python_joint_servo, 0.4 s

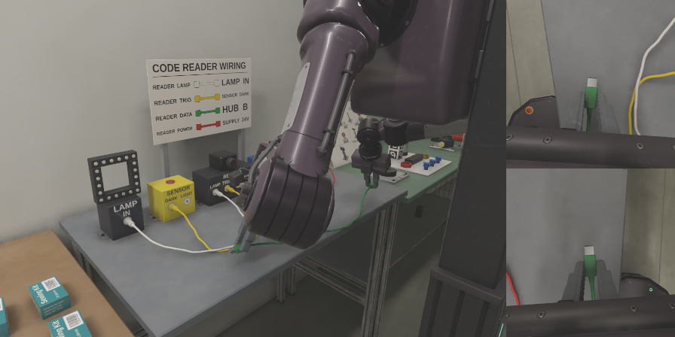R joints -33 35 -10 122 2 -88 107, 287 -335 58, 7 -40 -91, -99 -17 0, 15. L joints -17 38 -32 121 -13 -97 132, 289 236 59, 10 40 -91, 97 -24 0, 15. Torso joints 863. Base. Camera -233 684 476, 70 -64 -32, -68 -74 0
right.servo_j([-0.578, 0.619, -0.177, 2.130, 0.030, -1.531, 1.865])
right.gripper.move(0.015)
left.servo_j([-0.300, 0.658, -0.562, 2.115, -0.235, -1.692, 2.310])
left.gripper.move(0.015)
torso.move(0.863)
base.move(0.000, 0.000, 0.000)

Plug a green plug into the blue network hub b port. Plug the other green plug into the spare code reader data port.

right.servo_j([-0.443, 0.600, -0.205, 2.164, -0.097, -1.557, 1.677])
right.gripper.move(0.000)
left.servo_j([-0.107, 0.506, -0.637, 2.083, -0.397, -1.784, 2.162])
left.gripper.move(0.000)
